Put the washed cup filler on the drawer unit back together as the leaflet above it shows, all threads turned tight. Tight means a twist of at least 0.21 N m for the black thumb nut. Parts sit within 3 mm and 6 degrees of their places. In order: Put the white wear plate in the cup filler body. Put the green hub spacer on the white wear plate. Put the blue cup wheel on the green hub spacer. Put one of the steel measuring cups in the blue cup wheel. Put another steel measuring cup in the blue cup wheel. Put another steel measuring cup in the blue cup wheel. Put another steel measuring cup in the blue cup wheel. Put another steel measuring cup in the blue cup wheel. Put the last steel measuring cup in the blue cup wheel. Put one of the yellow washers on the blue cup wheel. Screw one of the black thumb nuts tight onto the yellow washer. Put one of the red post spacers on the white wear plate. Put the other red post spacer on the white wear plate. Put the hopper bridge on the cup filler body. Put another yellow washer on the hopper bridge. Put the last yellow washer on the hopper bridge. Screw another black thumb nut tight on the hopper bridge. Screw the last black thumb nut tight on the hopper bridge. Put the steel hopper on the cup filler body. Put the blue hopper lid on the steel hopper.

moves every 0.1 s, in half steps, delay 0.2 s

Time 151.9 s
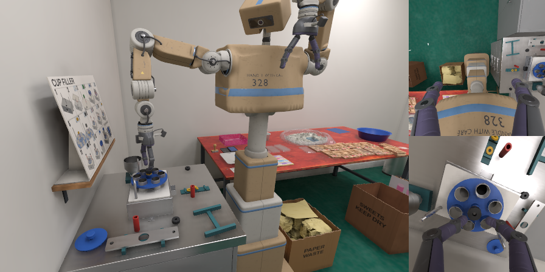C517 R443591441496600498560500420026t500477645i500519644e440473472 L589494446500600500403500474126t500575646i500426647e629426497

R504484426487466512500e501522484
R501488429488466511500t500495502
R500492430488464511500t500498501
R500500427487464510500
R501516432486464508500
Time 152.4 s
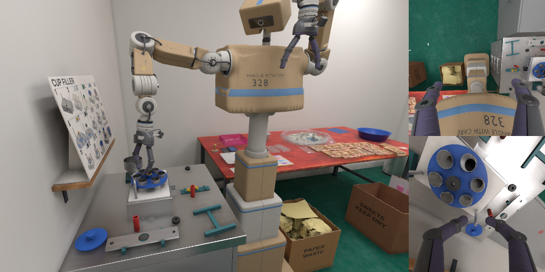C517 R443588421489598486581501442033t500475646i500525646e440479469 L589494446500600500403500474126t500575646i500426647e629426497

R502538436486466505500
R498566441489470506500
R495584451492476503500
R494588462498482501500
R497574472500486500500
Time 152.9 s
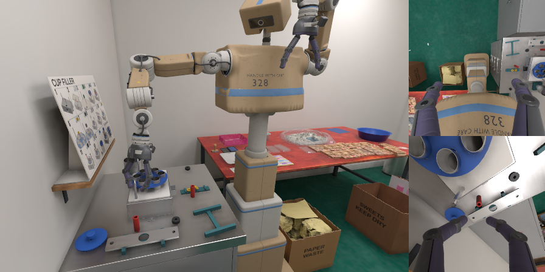C517 R442601405491596474594500467034t500474646i500525646e441503468 L589494446500600500403500474126t500575646i500426647e629426497

R501550484501490502500
R501526494501496502500
R501508502
hold
hold
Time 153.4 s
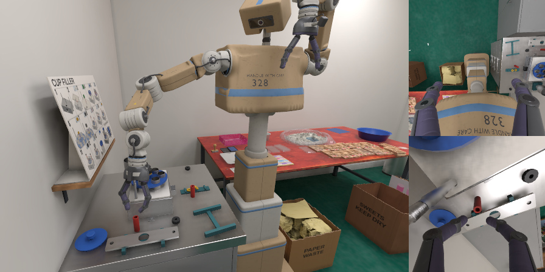C517 R442613400493597475596500474034t500474646i500525646e446517465 L589494446500600500403500474126t500575646i500426647e629426497

hold
hold
R504504502
R504514502
R502524503
R502532503
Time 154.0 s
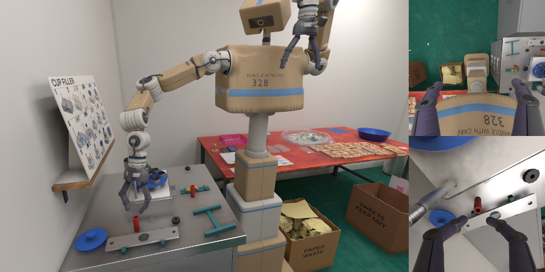C517 R442614400493597475596501474034t500474646i500525646e447519465 L589494446500600500403500474126t500575646i500426647e629426497

R502528503
R502520503500500500500
R502512503
R502510503
hold
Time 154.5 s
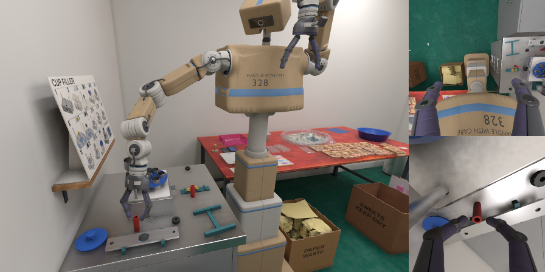C517 R442622400493597475596500474034t500474646i500525646e450524464 L589494446500600500403500474126t500575646i500426647e629426497

hold
hold
Rt500505500i500496500
hold
Rt500505500i500496500
Rt500505500i500496500
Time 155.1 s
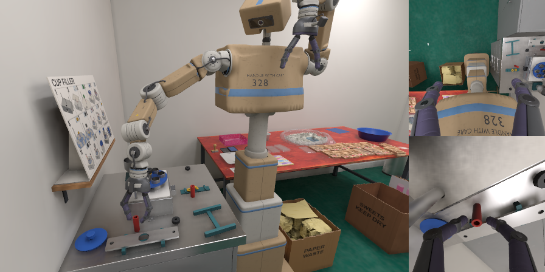C517 R442623400493597475596500474030t500477646i500523646e451524463 L589494446500600500403500474126t500575646i500426647e629426497

Rt500505500i500496500
Rt500505500i500496500
Rt500505500i500496500
Rt500505500i500496500
Rt500502499i500497499
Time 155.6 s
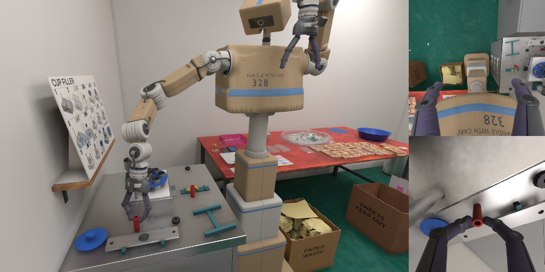C517 R442623400493597475596500474018t500484646i500518646e451524463 L589494446500600500403500474126t500575646i500426647e629426497

Rt500504498i500492497
Rt500505497i500490496
Rt500507498i500490497
R502490503
R502478503t500506498
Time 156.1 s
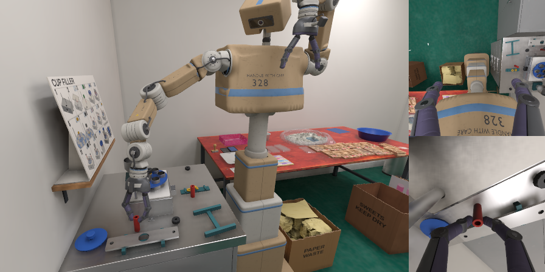C517 R442623400493597475596500474015t500486646i500517646e451524463 L589494446500600500403500474126t500575646i500426647e629426497

R501458504
R500432507499502498500
R497410512499508498500
R493398520502514499500
R489394528503524498500
